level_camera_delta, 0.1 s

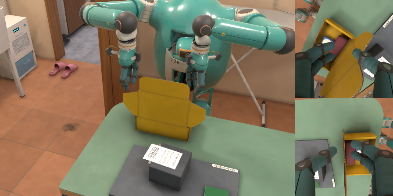R -61 618 932, 0 100 0, 31 0 95, 25, tips 0 -22 145, 12 21 146, -12 21 146. L 180 614 904, -1 100 0, 22 1 -98, 33, tips 0 25 146, 12 -25 147, -12 -25 147. Base. Camera 844, 1 59 81, 100 -1 0

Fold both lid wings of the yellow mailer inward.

R500501499500500500501t500500500i500501500m500501500 L513497459499543500494t500499500i500501500m500501500 B500500500
